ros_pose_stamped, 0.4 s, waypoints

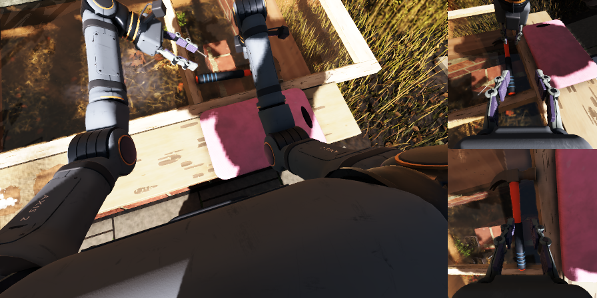R 599 -276 509, 25 -26 -93, -93 20 -30, 32. L 598 -72 592, -13 -77 -62, -96 27 -13, 51. Camera 110 -18 1019, 38 -12 -91, -30 -95 0
right_pose: {position: {x: 0.5990, y: -0.2756, z: 0.5091}, orientation: {x: -0.607, y: 0.773, z: -0.182, w: 0.016}}
right_gripper: {position: 0.0316}
left_pose: {position: {x: 0.5982, y: -0.0718, z: 0.5925}, orientation: {x: 0.522, y: -0.733, z: 0.308, w: 0.309}}
left_gripper: {position: 0.0515}

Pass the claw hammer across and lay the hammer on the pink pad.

right_pose: {position: {x: 0.6293, y: -0.3251, z: 0.4700}, orientation: {x: -0.635, y: 0.745, z: -0.206, w: -0.011}}
right_gripper: {position: 0.0455}
left_pose: {position: {x: 0.5974, y: -0.0718, z: 0.5925}, orientation: {x: 0.522, y: -0.733, z: 0.308, w: 0.309}}
